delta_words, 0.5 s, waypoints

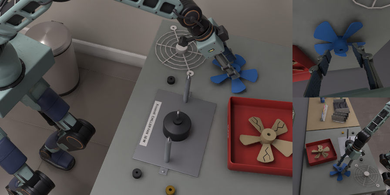R 276 967 812, 59 81 2, -3 0 100, 61. Base. Camera 1018, 0 82 58, 100 0 0

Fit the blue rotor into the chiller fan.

R right 5 down 7 away 1 tipaway 0 B500500500
